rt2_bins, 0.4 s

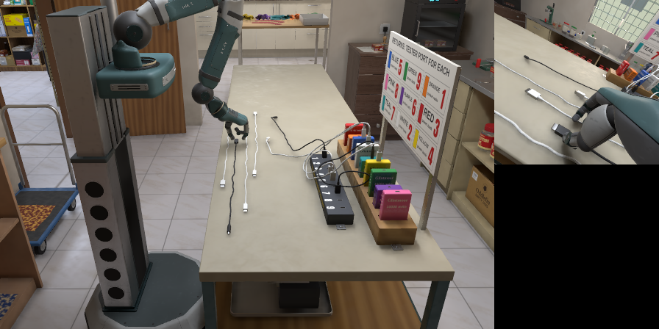R 365 144 29, 0 29 -96, 100 -1 0, 14, tips 15 26 125, 15 67 126, 6 44 74. Base. Camera 439 -1291 639, -3 89 -45, 100 2 -1

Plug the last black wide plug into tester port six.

0 124 131 117 128 128 131 218 128 128 128 128 128 128 128 128 128 128 128 128
